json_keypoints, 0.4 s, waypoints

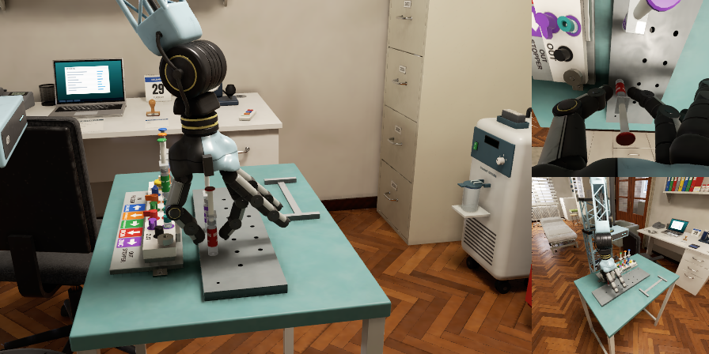R 533 -384 65, 5 -1 -100, 100 -4 5, 23, tips 0 -25 176, 30 125 157, 0 22 178, -30 121 160. Camera 395 -1228 466, 25 91 -34, 96 -27 -1
{"arm": {"points": [526.2, -383.2, 184.8, 511.0, -383.0, 63.8, 554.4, -384.7, 66.2], "thumb": [0.0, -24.6, 175.5], "index": [30.3, 124.6, 157.0], "middle": [0.0, 22.2, 177.7], "ring": [-30.3, 120.9, 160.4]}}

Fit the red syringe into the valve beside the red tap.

{"arm": {"points": [526.2, -383.1, 185.0, 516.8, -383.2, 64.3, 548.6, -384.4, 66.0], "thumb": [0.0, -18.4, 175.5], "index": [30.3, 124.6, 157.1], "middle": [0.0, 15.9, 177.8], "ring": [-30.3, 124.7, 156.7]}}
